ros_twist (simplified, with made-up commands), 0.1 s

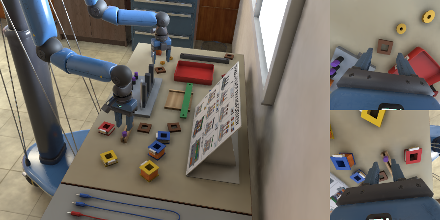R 431 -320 863, 1 0 -100, -97 26 -1, 36. L 470 256 848, 0 0 -100, 88 48 0, 68. Base. Camera 719 -1241 1672, -11 79 -61, 98 17 4

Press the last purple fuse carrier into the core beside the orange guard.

right_twist: {linear: {x: -0.002, y: 0.000, z: -0.072}, angular: {x: -0.01, y: 0.06, z: 0.00}}
right_gripper: {position: 0.036}
left_twist: {linear: {x: 0.000, y: 0.000, z: 0.000}, angular: {x: 0.00, y: 0.00, z: 0.00}}
left_gripper: {position: 0.068}
cmd_vel: {linear: {x: 0.000, y: 0.000}, angular: {z: 0.00}}
